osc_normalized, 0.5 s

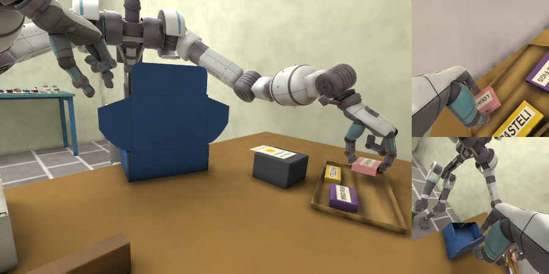R 731 -156 257, -6 34 -94, -70 66 28, 23, tips 21 28 153, 22 88 155, 9 55 93. L 928 543 64, -6 14 -99, -91 -41 0, 33, tips 22 -21 153, 22 -95 155, 9 -56 78. Base. Camera 1323 -150 276, -89 40 -24, 40 92 4

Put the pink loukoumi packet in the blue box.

[0.000, 0.000, 0.000, 0.000, 0.000, 0.000, 0.61, 0.000, 0.000, 0.000, 0.000, 0.000, 0.000, 0.000, 0.000, 0.000, -0.171, -0.156, 0.391, -0.002, 0.000, -0.194, 0.70, 0.000, 0.000, 0.000, 0.000, 0.000, 0.000, 0.000, 0.000, 0.000, 0.000, 0.000, 0.000]
